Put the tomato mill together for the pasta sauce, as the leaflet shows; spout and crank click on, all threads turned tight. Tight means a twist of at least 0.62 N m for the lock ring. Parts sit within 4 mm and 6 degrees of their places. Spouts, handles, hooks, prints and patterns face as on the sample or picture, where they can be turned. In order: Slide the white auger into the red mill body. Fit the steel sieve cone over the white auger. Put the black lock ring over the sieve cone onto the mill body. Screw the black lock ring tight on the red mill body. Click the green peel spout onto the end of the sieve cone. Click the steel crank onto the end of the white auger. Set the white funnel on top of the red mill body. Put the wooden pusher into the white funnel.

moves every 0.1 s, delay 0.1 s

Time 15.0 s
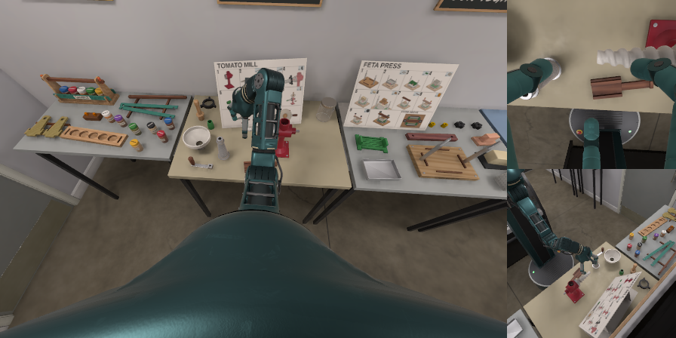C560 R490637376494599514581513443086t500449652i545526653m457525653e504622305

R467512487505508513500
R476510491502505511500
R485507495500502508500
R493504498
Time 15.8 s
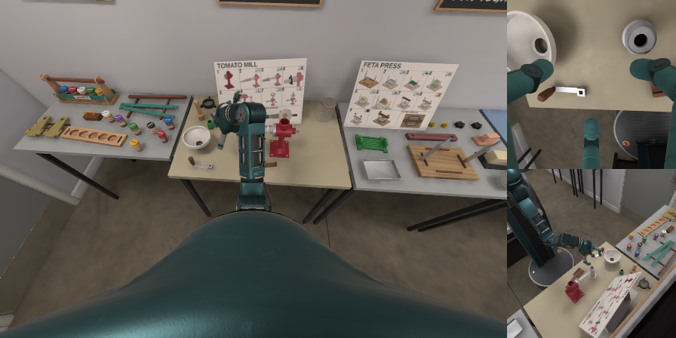C560 R473643369476594523568533434085t500449652i544526653m456525653e498634291

R502498503499497499500t500503500i498499500m502499500
R504495507498493498500t500505500i496498500m504497500
R507493512497489497500t500505500i496498500
R509492515497484496500t500504500i496497500m503498500
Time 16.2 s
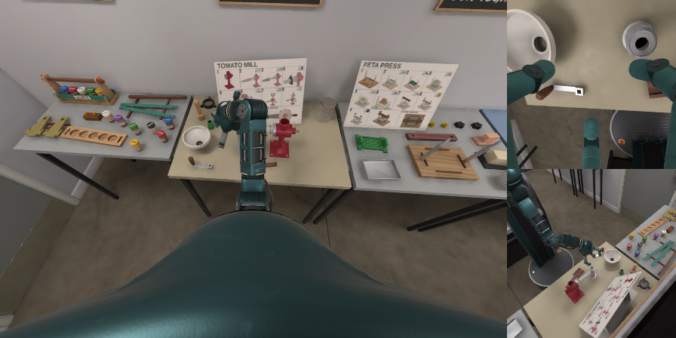C560 R474642371477595521571531437081t500452653i543525653m458524653e499631295

R512492518497479495500t500506499i492495498m508495498
R515494520496475495500t500501500i498499500m501499500
R517497520497473496500
R517500518499474496500
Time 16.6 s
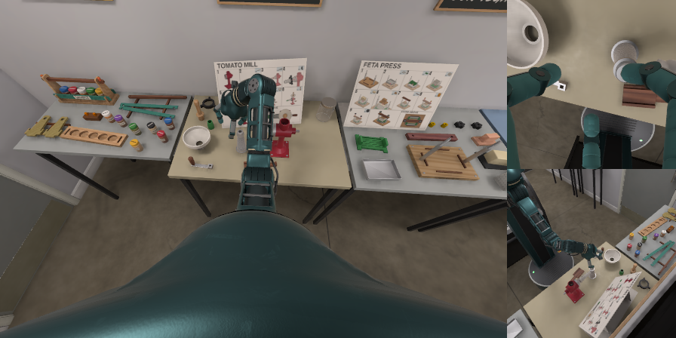C560 R479639378479597508589523460068t500457652i536521652m464521652e503618308

R515503514500477497500
R512504510500481498500
R510503506501487498500
R507502504501492499500
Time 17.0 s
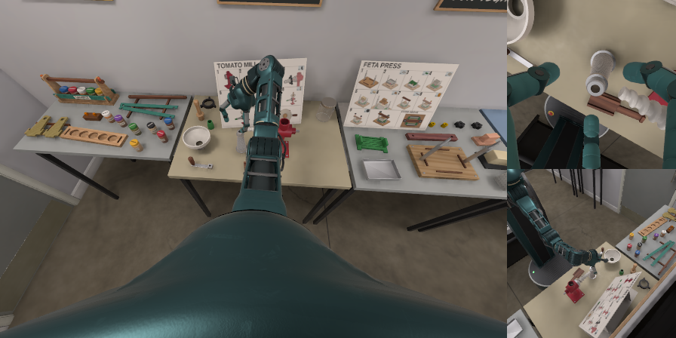C560 R485640384482598500598518494072t500456653i538522653m462522653e507602319

R503502502500496499500
hold
hold
hold
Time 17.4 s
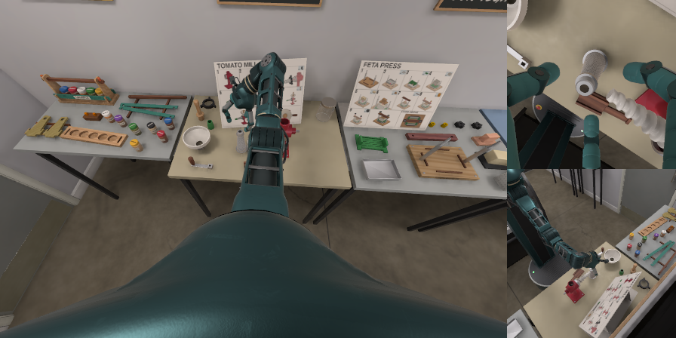C560 R487640385483599499599517502072t500456653i538522653m462522653e507598321

R499504497t500505500i495497500m505497500
R499509494
R498516491501500501500t500505500
R498521489t500505500i495497500m505497500
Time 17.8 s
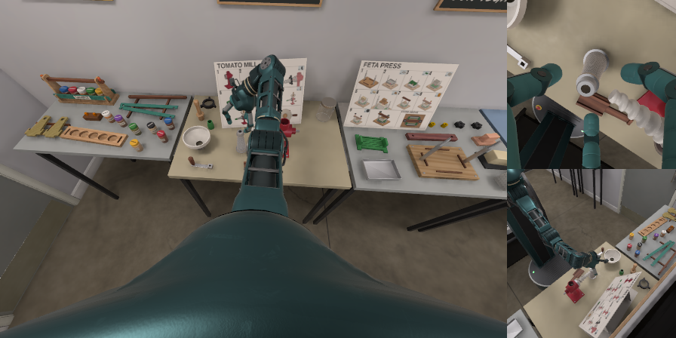C560 R487642384483599499599517501065t500459653i535520653m465520653e507600320

R499524490t500505500i495497500m505497500
R499524494t500505500i495497500m505497500
R499521498t500505500i495497500m505497500
R499517499t500505500i495497500m505497500
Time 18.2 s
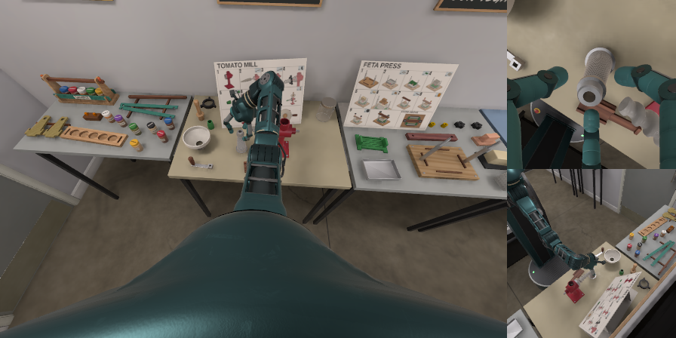C560 R486652380482598500598518502052t500465653i530517653m470517653e507609315

R500511500t500505500i495497500m505497500
R500507500t500505500i495497500m505497500
Rt500505500i495497500m505497500
Rt500505500i495497500m505497500
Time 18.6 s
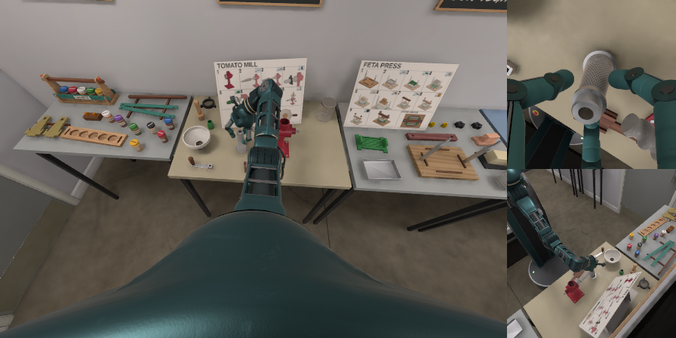C560 R486658380482598500598518502039t500472652i524514653m476514653e506610315

Rt500505500i495497500m505497500
Rt500505500i495497500m505497500
Rt500505500i495497500m505497500
Rt500501500i498499499m502499499
